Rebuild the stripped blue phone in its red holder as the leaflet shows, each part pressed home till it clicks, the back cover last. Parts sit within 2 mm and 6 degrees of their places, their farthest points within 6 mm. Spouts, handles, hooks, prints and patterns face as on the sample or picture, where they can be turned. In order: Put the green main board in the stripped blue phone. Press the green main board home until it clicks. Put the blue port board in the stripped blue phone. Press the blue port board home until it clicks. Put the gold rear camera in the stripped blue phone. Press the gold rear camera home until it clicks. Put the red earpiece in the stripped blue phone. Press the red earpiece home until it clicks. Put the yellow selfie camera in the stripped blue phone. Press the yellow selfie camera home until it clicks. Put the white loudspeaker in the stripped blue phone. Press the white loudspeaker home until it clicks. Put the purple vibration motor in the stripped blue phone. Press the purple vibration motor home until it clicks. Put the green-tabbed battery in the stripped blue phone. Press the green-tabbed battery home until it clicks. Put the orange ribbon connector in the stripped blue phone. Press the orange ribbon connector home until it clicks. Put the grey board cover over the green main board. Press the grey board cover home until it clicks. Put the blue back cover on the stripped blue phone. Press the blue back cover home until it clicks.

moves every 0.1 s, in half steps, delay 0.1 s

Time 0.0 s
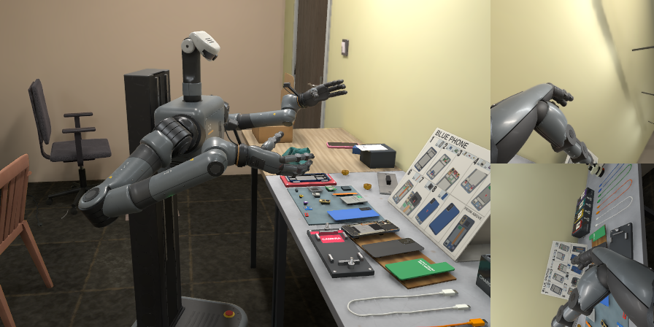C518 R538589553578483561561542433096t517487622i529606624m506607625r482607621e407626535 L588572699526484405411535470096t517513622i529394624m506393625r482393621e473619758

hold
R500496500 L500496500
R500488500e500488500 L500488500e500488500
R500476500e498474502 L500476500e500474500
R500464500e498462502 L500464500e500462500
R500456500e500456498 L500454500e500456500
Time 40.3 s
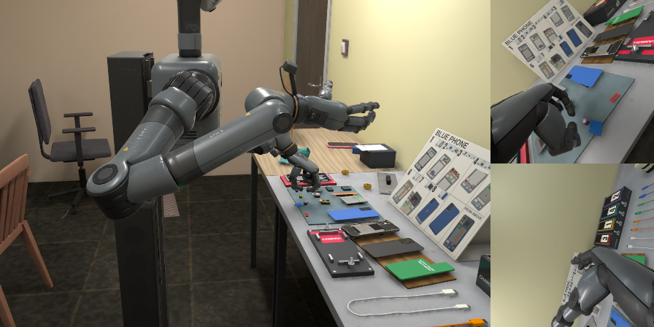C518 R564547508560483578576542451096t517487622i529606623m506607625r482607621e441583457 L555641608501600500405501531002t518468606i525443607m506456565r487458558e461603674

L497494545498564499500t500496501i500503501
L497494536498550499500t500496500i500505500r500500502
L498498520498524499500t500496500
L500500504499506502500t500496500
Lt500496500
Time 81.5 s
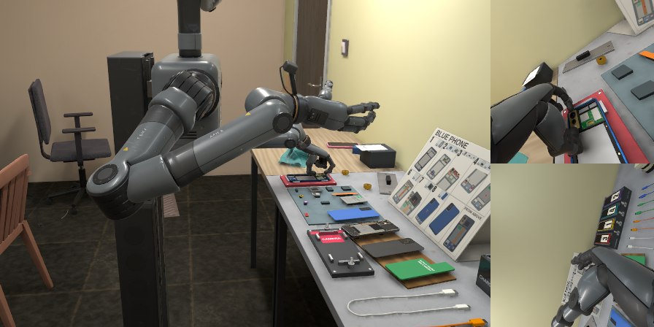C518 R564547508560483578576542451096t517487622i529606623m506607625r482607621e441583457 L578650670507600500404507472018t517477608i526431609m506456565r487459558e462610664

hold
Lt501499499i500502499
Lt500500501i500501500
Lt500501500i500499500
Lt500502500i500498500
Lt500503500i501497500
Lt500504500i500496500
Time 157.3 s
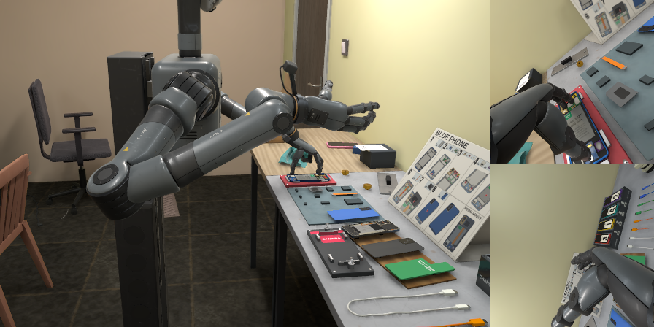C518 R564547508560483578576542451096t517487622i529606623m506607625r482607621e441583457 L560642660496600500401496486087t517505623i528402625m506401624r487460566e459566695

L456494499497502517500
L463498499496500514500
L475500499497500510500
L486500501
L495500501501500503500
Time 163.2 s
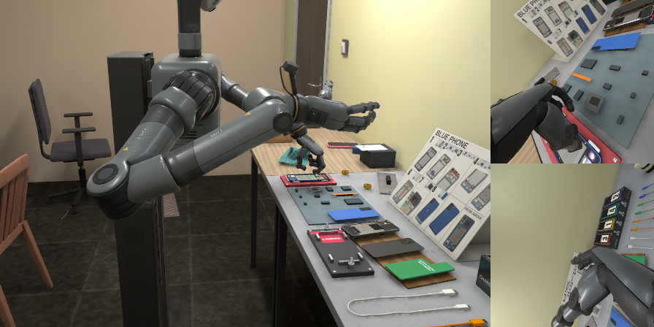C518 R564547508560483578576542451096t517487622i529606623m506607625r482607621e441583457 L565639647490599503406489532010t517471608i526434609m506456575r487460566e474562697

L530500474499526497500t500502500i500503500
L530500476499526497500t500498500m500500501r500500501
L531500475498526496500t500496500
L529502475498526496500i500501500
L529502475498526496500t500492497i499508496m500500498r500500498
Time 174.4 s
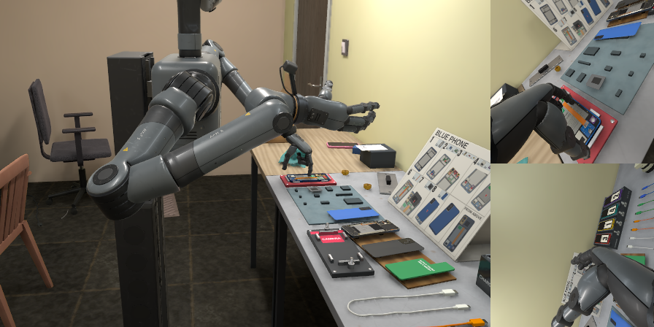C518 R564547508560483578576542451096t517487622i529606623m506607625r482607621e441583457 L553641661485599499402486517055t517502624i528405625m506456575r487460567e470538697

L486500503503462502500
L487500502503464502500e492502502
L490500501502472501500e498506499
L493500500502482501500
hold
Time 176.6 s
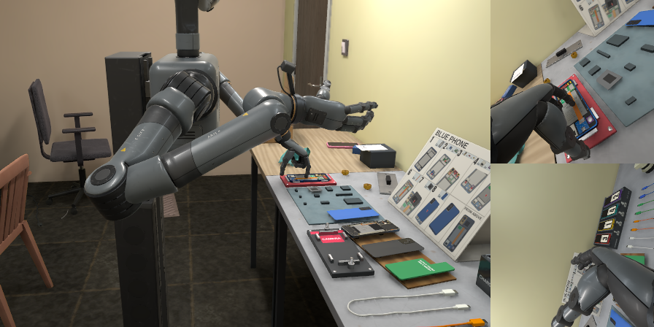C518 R563546508560483578576542451096t517487622i529606623m506607625r482607621e441583457 L552645661490599498401490488053t517502624i528410625m506456575r487460567e465550698

L491506499i501491500
L496494500
L497482501i501493499
L498470503i500498499
L497468501i500503500
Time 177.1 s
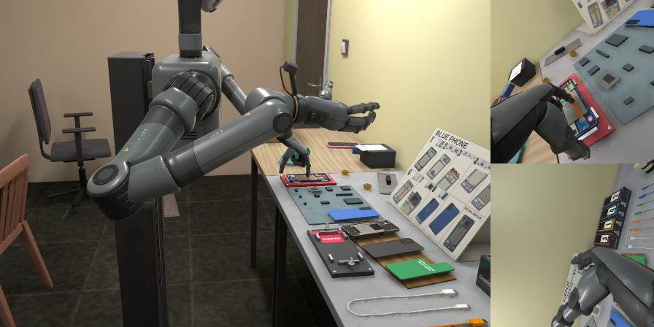C518 R564547508560483578576542451096t517487622i529606623m506607625r482607621e441583457 L551642661484599497402484488058t517503624i528400624m506456575r487460567e468540697

R498500499 L496480500i499504501
R502500501
Li500502500
hold
hold
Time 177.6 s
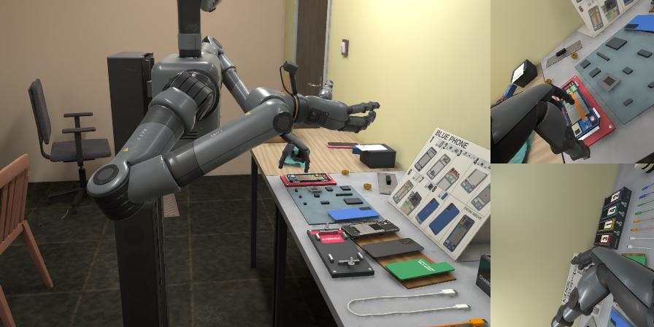C518 R564547508560483578576542451096t517487622i529606623m506607625r482607621e442583457 L550639661484599497402483488055t517502624i528405625m506456575r487460567e470535697

hold
L501500498
R498502499
hold
R500500500
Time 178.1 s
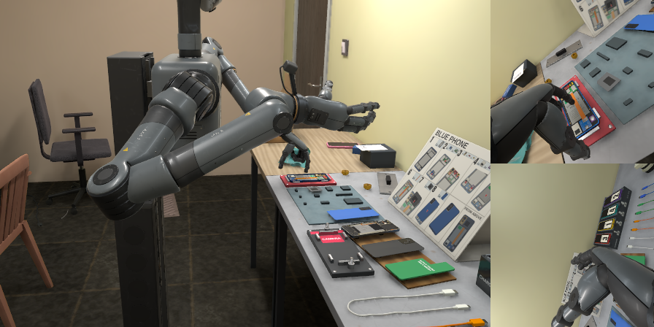C518 R564547508560483578576542451096t517487622i529606623m506607625r482607621e441583457 L550639661484599497402483488055t517502624i528405625m506456575r487460567e470536697

Lt500498500i500504500
L503502495500498500500t500494498i499509494
L507504488501496498500t500490493i499513488
L513504478502494497500t500488487i499512485
L518506469501490494500t501489486i500504493
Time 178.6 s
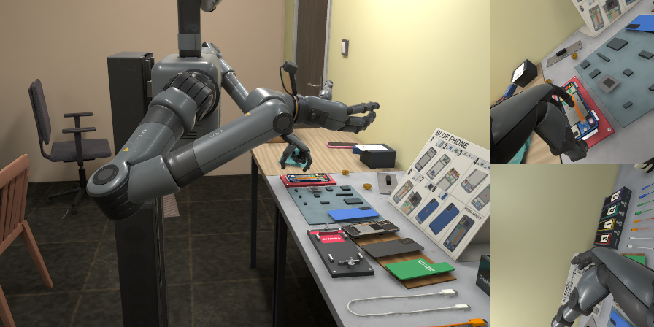C518 R564547508560483578576542451096t517487622i529606623m506607625r482607621e441583457 L552640659485599498402485485037t517491617i527420613m506456575r487460567e468544698

L525506459502488492500t500496493i500502495
L528508454502486492500t500499499i500501499
L530512450502484492500t500498502i500505498m500500499r500500499
L530514450502484492500t500499498i500500499m500500499r500499500
L530516450502486492500t500497498i500502499r500500499
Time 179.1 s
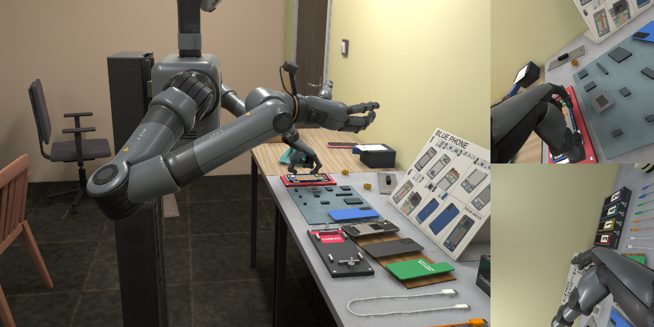C518 R564547508560483578576542451096t517487622i529606623m506607625r482607621e441583457 L560642646492600498404492472029t517485611i527424609m506456575r487460566e470570695

L530518453502486492500t500500497i500498500m500500501r500500501
L526520457502488492500m500500501
L523520462503488495500
L516518473502492497500
L510514483502496497500
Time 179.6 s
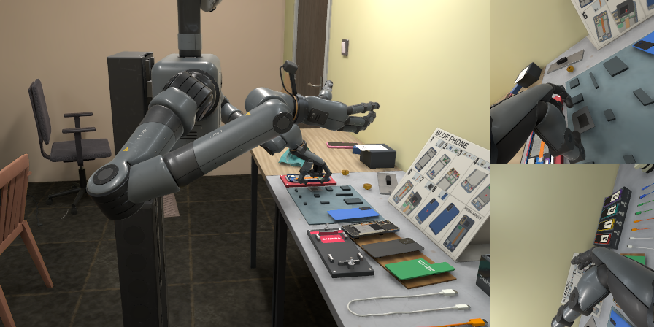C518 R564547508560483578576542451096t517487622i529606623m506607625r482607621e441583457 L567647636498600500408498461029t517485608i527422609m506456575r487460567e478587687

hold
hold
hold
hold
hold
L496504502498498499500
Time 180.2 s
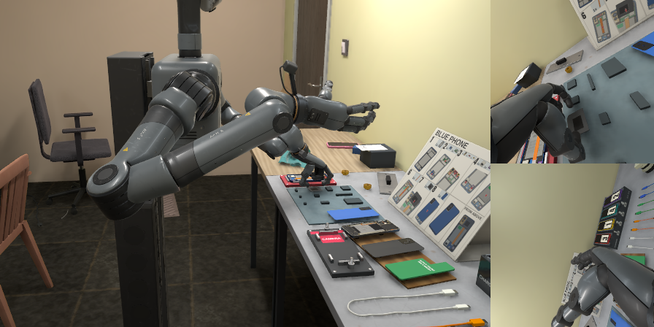C518 R564547508560483578576542451096t517487622i529606623m506607625r482607621e441583457 L567648635499600501408499461029t517485608i527422609m506456575r487460567e478589686

L495506504
L495510504
L499512502
L500512500e504498500
L500508500
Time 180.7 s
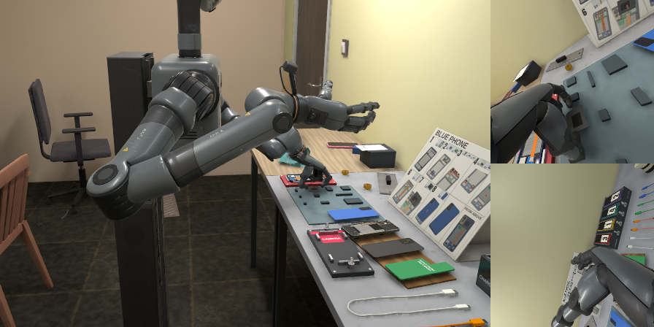C518 R564547508560483578576542451096t517487622i529606623m506607625r482607621e441583457 L566651635499600500408499460029t517485608i527422609m506456575r487460567e477589686

L500504500
hold
hold
Lt500497500i500503500
Lt500495500i500505500
hold
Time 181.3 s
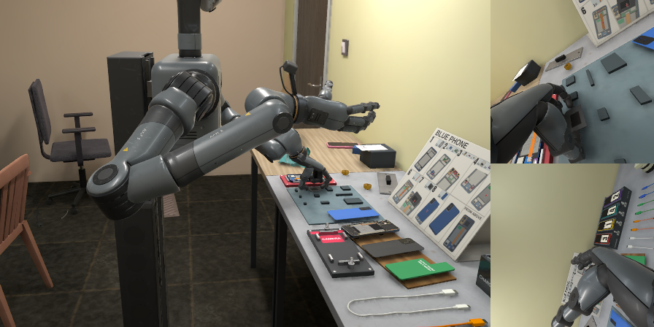C518 R564547508560483578576542451096t517487622i529606623m506607625r482607621e441583457 L567652635499600500408499460026t517483608i527425609m506456575r487460567e477589686

Lt500496500i500505500
Lt500501500i500501500
Lt500499499i500503499m500500498r500500498
Lt501497499i500503499m500500497r500500497
Li500504499
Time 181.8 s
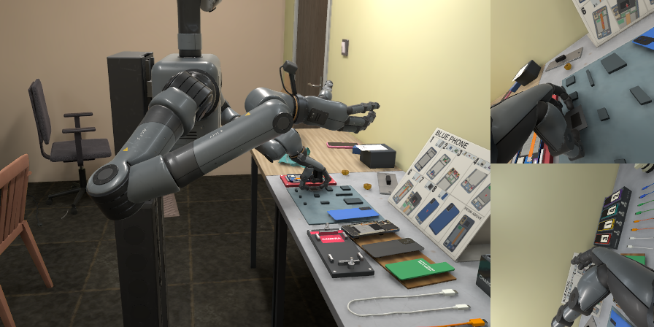C518 R564547508560483578576542451096t517487622i529606623m506607625r482607621e441583457 L567652635499600500408499460024t517482608i526427609m506456574r487460565e477589686

Lt501496499m500500497r500500497
Lt500496499m500500497r500500497
Lm500500497r500500497
L500498500m500500497r500500497
L500492500
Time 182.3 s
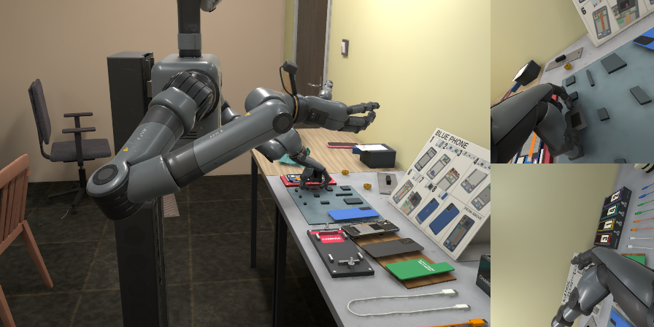C518 R564547508560483578576542451096t517487622i529606623m506607625r482607621e441583457 L566651635499600500408499460024t517481608i526427609m506456569r487460561e477589686

L502482501m500500497r500499498
L502474504500506500500
L505472508500516500500
L507472516500530500500m500499498r500499499
L512474523500542500500
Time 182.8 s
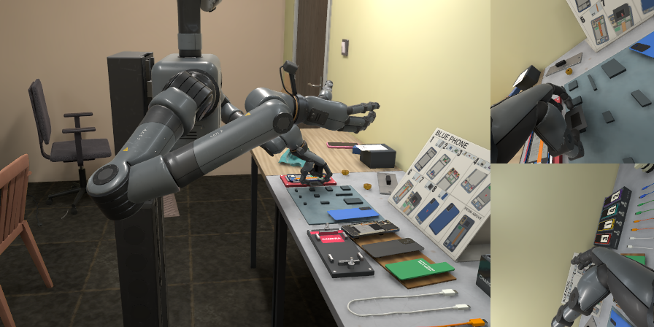C518 R564547508560483578576542451096t517487622i529606623m506607625r482607621e441583457 L568645637499600500404499472024t517481608i526427609m506456566r487458559e477582690

L513480529500554500500
L516484533500560500500
L517488534500562500500
L517492534498564499500
L516496533498562499500
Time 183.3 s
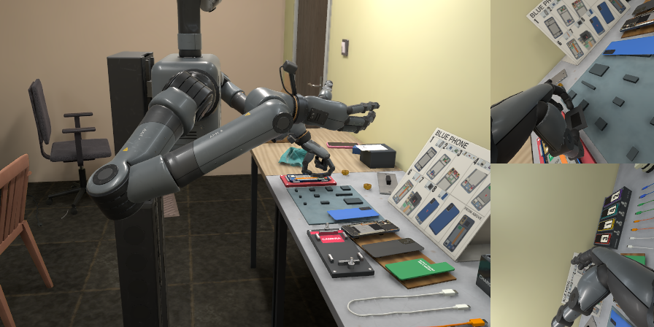C518 R564547508560483578576542451096t517487622i529606623m506607625r482607621e441583457 L572642646499600500404499527024t517481608i526427609m506455565r487458558e478560697

L516500533500558500500
Re500498500 L517502531500554500500e544444496
L515504530500548500500
L514506527500546500500
L511510525501550503500
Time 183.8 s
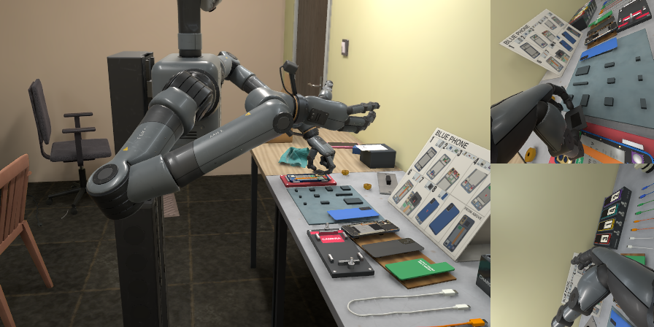C518 R564547508560483578576542451096t517487622i529606623m506607625r482607621e441583457 L576643654500600501428499569024t517481608i526427609m506455565r487458558e487549696

L512510526499556502500
L512514526499556502500
L512518523500552500500
L509516517500538500500
L506514510500524500500
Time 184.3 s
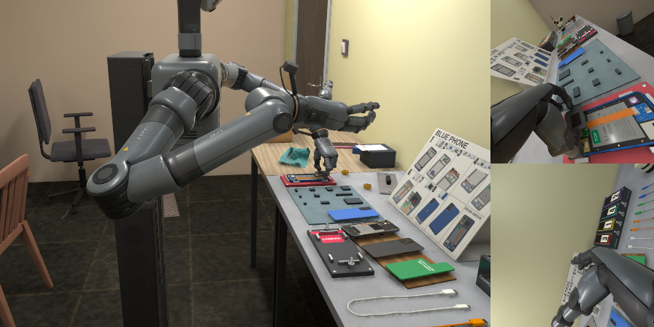C518 R564547508560483578576542451096t517487622i529606623m506607625r482607621e441583457 L579646661499600500466500594024t517481608i526427609m506455565r487458558e496559693

L501510505500512500500
L499504502500504500500
L500500500
hold
hold
L502506501498502503500
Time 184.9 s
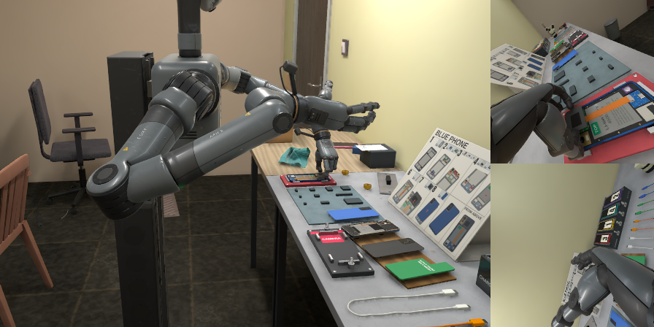C518 R564547508560483578576542451096t517487622i529606623m506607625r482607621e441583457 L579647661499600500472500596024t517481608i526427609m506455565r487458558e497561692

L503512502495502504500
L502514501
L500510500
hold
hold
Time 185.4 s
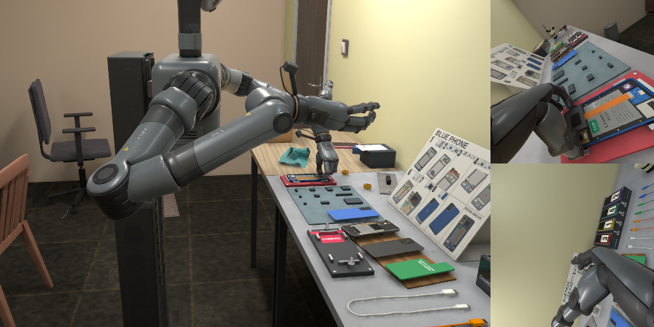C518 R564547508560483578576542451096t517487622i529606623m506607625r482607621e441583457 L580650661498600497472502596024t517481608i526427609m506455565r487458558e499564691

hold
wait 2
Lt501498500i500503499
Lt500501500i500501500
Li500499500
Lt500502500i500498500
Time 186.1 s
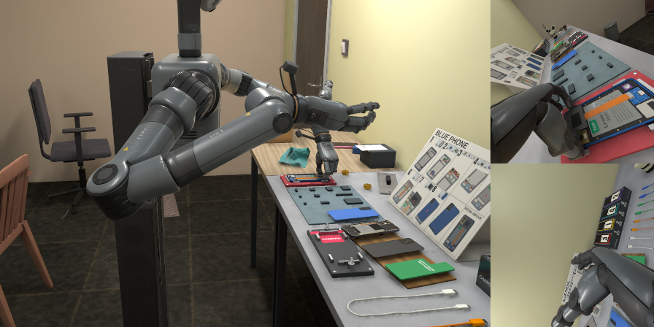C518 R564547508560483578576542451096t517487622i529606623m506607625r482607621e441583457 L580650661498600497472502596025t517482608i526427609m506455565r487458558e499564691

Lt500503500i500496500
Lt500503500i500496500
Li500496500
Li500497500m500500501
Li500499500m500500502r500501502
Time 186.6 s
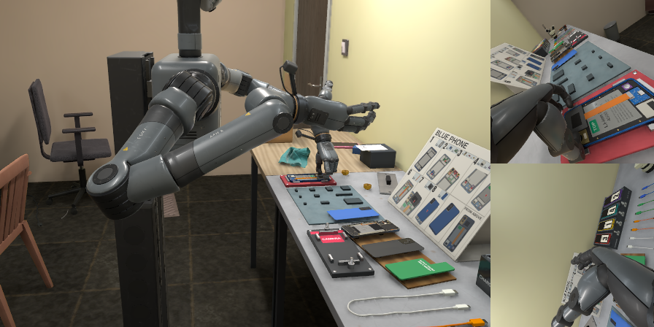C518 R564547508560483578576542451096t517487622i529606623m506607625r482607621e441583457 L580650661498600497472502596030t517485608i527422609m506455565r487458558e499564691

hold
hold
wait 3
L499492502t500507508i500495508m500501503r500500502
L499482502t500515514i501489515m500501505r500501504
L501476503t500518514i501485514m500500506r500501505
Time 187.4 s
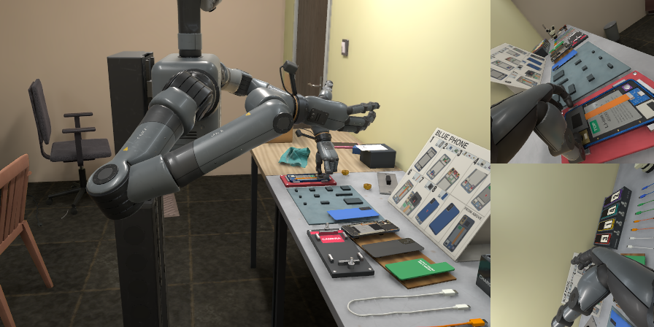C518 R564547508560483578576542451096t517487622i529606623m506607625r482607621e441583457 L580648661498600497472502596037t517489615i527415618m506456569r487459562e498563692

L497478510504502500500t500516508m500500505
L497478521508502502500t500508502r500500503
L496474535512500503500m500500502
L494480538515500502500t500499500e494472506
L491490539518500501500e497474505
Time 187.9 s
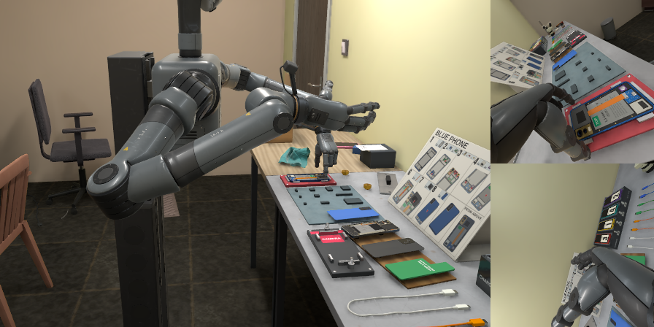C518 R564547508560483578576542451096t517487622i529606623m506607625r482607621e441583457 L579642668496600507473493596056t517503624i528405625m506456575r487460567e497557693

L493496531515500502500
L497500521511500502500
L499500513506500501500
hold
hold
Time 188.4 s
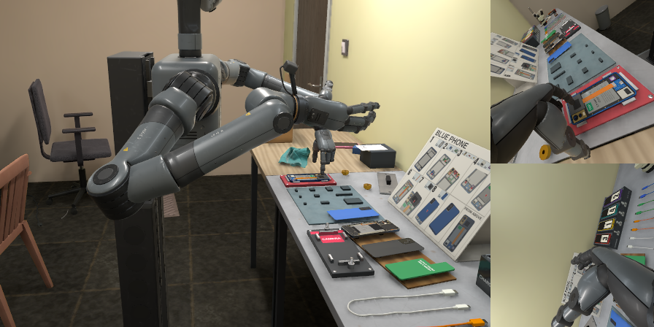C518 R564547508560483578576542451096t517487622i529606623m506607625r482607621e441583457 L578641674495599515473484595055t517502624i528405625m506456575r487460567e496555694

hold
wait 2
L499506502
L498512503
L499512502
L500512500
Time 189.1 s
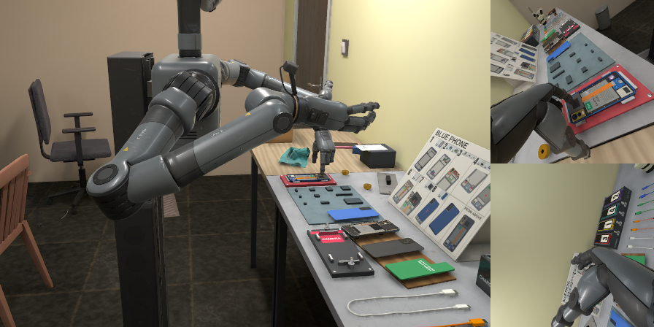C518 R564547508560483578576542451096t517487622i529606623m506607625r482607621e441583457 L577643674495599515473484595055t517502624i528405625m506456575r487460567e496556694

L498516499
L498520499
L500528500
L499534502
L498536503i500498500
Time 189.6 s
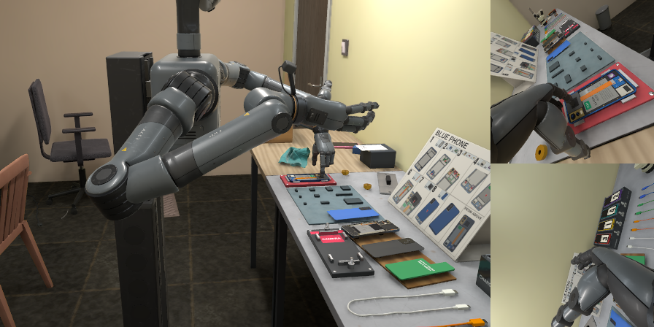C518 R563546508560483578576542451096t517487622i529606623m506607625r482607621e441583457 L577644674496599513473486595054t517502624i528407625m506456575r487460567e497558693

L498536503i500497500
hold
L498534503i501496500
L498522503i501495499
L498508503
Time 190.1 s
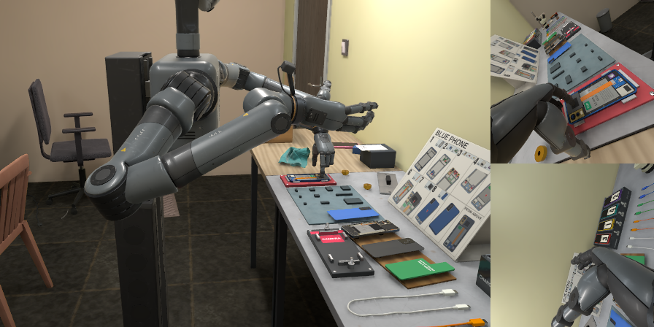C518 R563547508560483578576542451096t517487622i529606623m506607625r482607621e441583457 L578645674496599511473488596054t517502624i528407625m506456575r487460567e497558693

L498494503i501495499
L499482502508500502500
L498470499i500499500
L498468499i500502501
L500480500
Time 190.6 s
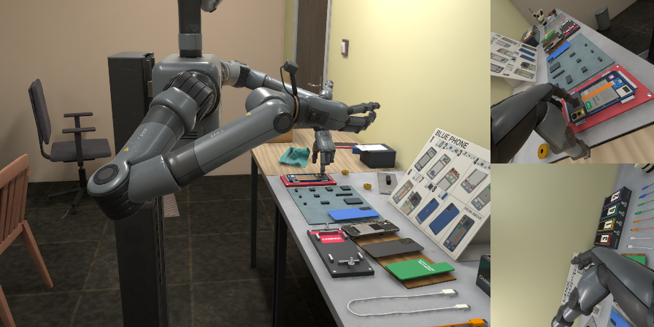C518 R564547508560483578576542451096t517487622i529606623m506607625r482607621e441583457 L577640674495599515474484595057t517502624i528403625m506456575r487460567e496554694

Li500502500
hold
hold
hold
hold
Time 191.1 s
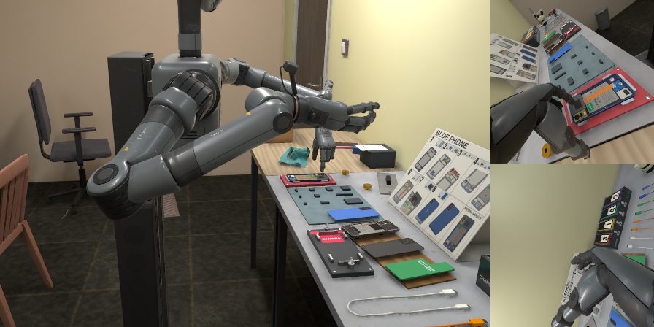C518 R564547508560483578576542451096t517487622i529606623m506607625r482607621e441583457 L577639674495599516474484595055t517502624i528405625m506456575r487460567e496554694

Lm500500501
Lt500503500i500497501m500499512
Lt500506499i501494500m500485534
Lt500509499i501492499m500463545
Lt500508498i501493498m500443535
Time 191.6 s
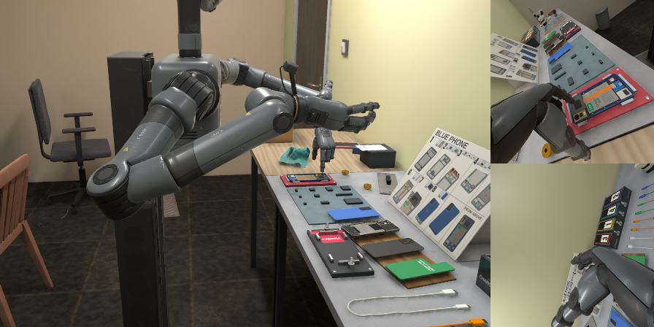C518 R564547508560483578576542451096t517487622i529606623m506607625r482607621e441583457 L577639674495599515473484595065t517506623i528400625m506450600r487460567e496554694

Lm500456516
Lm500474501
Lt500501500i500499500m500488499
hold
hold
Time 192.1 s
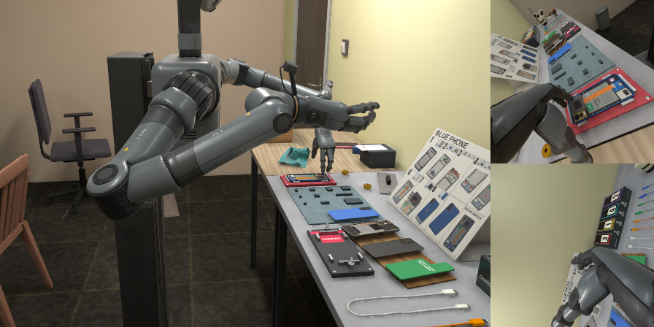C518 R564547508560483578576542451096t517487622i529606623m506607625r482607621e441583457 L577639674495599515473484595096t517513622i529394623m506395624r487460567e496554694

L499500497t500499500m500501500
L500500488t500494502i499506501m500507500
L503500476498500499500t500489502i499511501m500511500
L508500451497500498500t500488503i499507502m500508500r500500499
L510500429497500498500t500497500i500501500m500501500r500501500
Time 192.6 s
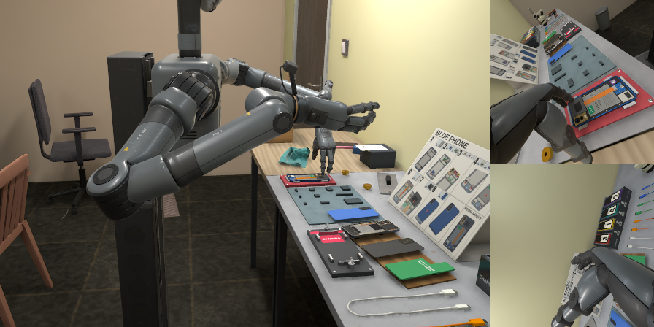C518 R564547508560483578576542451096t517487622i529606623m506607625r482607621e441583457 L578639670495599515473485595087t517505624i528403625m506402624r487460567e496555694

L512500409496502500500t500499500i500501500m500501500r500500501e519506492
L514500399494502499500t500486501i499509500m500508500r500500499
L512500393494502499500t500500499i500500499m500502500r500499500
L511500395495500497500t500497500i500501500m500503500
L514500394495500497500t500506499i500497500m500497500
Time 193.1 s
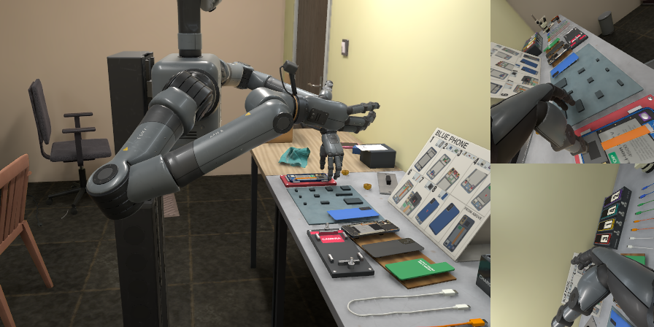C518 R564547508560483578576542451096t517487622i529606623m506607625r482607621e441583457 L581639644496599510474489596074t517497624i528406625m506407625r487460566e503559691

L514502394494502499500
L513504396494502499500e539524474
L511506395494502499500e541522471
L512506393495502497500
L514510394493500496500
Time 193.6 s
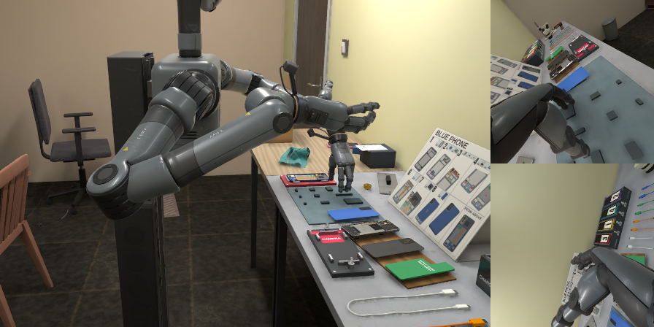C518 R564547508560483578576542451096t517487622i529606623m506607625r482607621e441583457 L585640615498600505476494597080t517501624i528405625m506405624r487459567e514566683

L513512396492500498500
L512514398494502499500
L511516407495502497500
L509518419
L508516444497500498500
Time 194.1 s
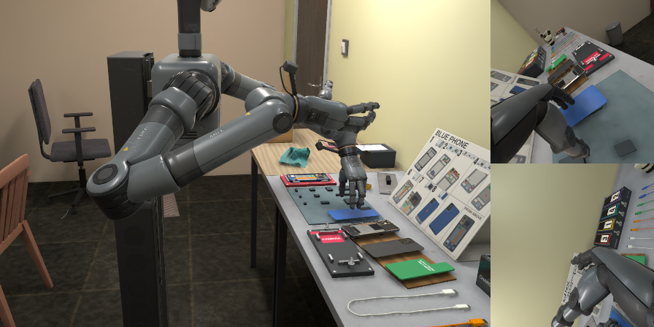C518 R564547508560483578576542451096t517487622i529606623m506607625r482607621e441583457 L588644588499600500476499597080t517501624i528405625m506405624r487459567e524575670

L503512467
L499508486
hold
hold
hold
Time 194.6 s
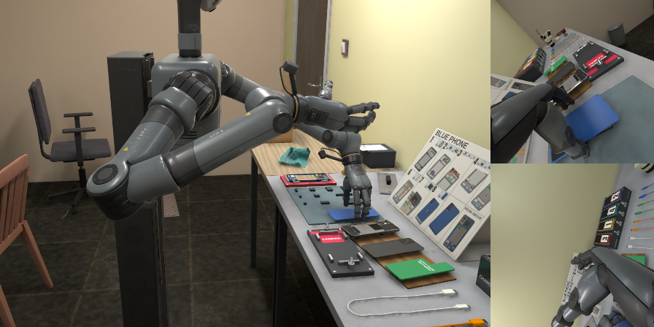C518 R564547508560483578576542451096t517487622i529606623m506607625r482607621e441583457 L589646581500600499476501597080t517501624i528405625m506405624r487459567e525577667

hold
L501508503
L501516505497500501500
L501516503e501500498
L502508501
hold
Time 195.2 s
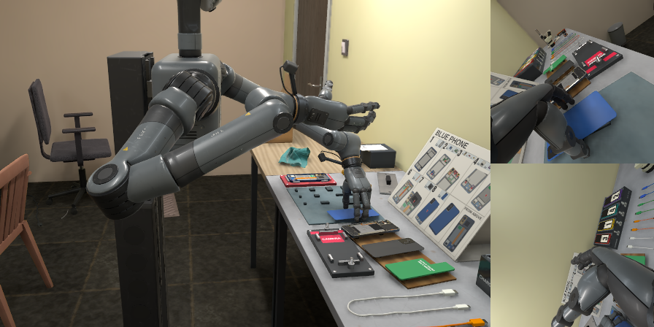C518 R564547508560483578576542451096t517487622i529606623m506607625r482607621e441583457 L590649582500600498476502597080t517501624i528405625m506405624r487459567e525578666

L499502502
Lt500499500i500501500m500503500
Lt500497500i500503500m500505500
Lm500505500
Lt500496500i500503500m500505500
Lt500496500i500503500m500505500
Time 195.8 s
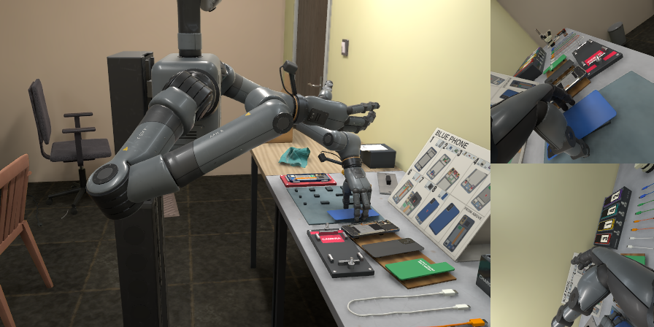C518 R564547508560483578576542451096t517487622i529606623m506607625r482607621e441583457 L589649582500600498476502597075t517500624i528407625m506409624r487459567e525578667

Lt500496500m500505500
Lt500496500i500503500m500505500
Lt500496500i500503500m500505500
Lt500501500m500499500
Li500503500m500499500
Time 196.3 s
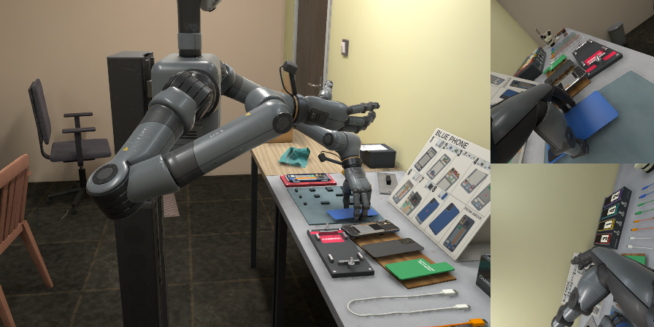C518 R564547508560483578576542451096t517487622i529606623m506607625r482607621e441583457 L589649582500600498476502597068t517498624i527412625m506415625r487459567e525578667

Li500503500
hold
Li500503500
Lt500498500i500499500m500501500
Lt500494501i500501500m500503500r500500498
Lr500500497
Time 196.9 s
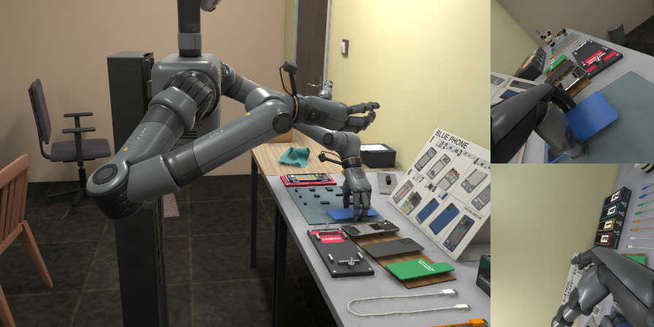C518 R564547508560483578576542451096t517487622i529606623m506607625r482607621e441583457 L589649582500600498476502597069t517499624i527414625m506414625r487459567e525578667

hold
Lt500495500r500500497
Lr500500497
hold
Li500502500r500499498
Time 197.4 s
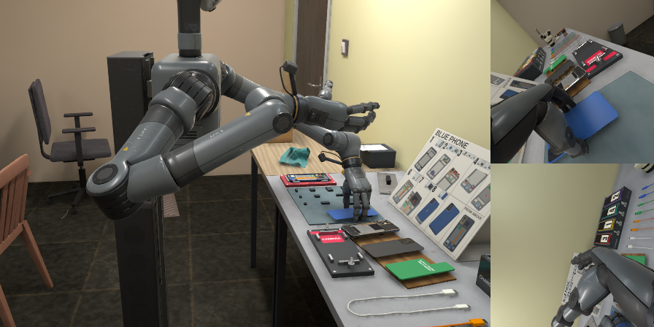C518 R564547508560483578576542451096t517487622i529606623m506607625r482607621e441583457 L589649582500600498476502597067t517497624i527414625m506414625r487459561e525578667

L498500499
L498492499
L499484502
L498476511
L493472524500502500500
L486474550
